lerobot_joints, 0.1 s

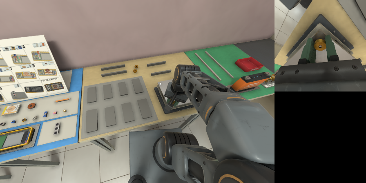R joints 9 -26 143 0 63 -162, 271 -35 85, 0 0 -100, 46 89 0, 26. Torso joints 385. Base. Head -4 54. Camera 12 161 549, 58 -4 -81, -7 -100 0
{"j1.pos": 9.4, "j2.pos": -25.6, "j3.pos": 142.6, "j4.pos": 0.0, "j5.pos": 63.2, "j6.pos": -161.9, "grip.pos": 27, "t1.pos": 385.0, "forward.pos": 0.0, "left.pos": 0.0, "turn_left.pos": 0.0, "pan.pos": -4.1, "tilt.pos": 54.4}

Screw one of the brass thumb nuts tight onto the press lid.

{"j1.pos": 9.5, "j2.pos": -25.5, "j3.pos": 142.8, "j4.pos": 0.0, "j5.pos": 62.8, "j6.pos": -141.5, "grip.pos": 21, "t1.pos": 384.7, "forward.pos": 0.0, "left.pos": 0.0, "turn_left.pos": 0.0, "pan.pos": -4.1, "tilt.pos": 54.4}
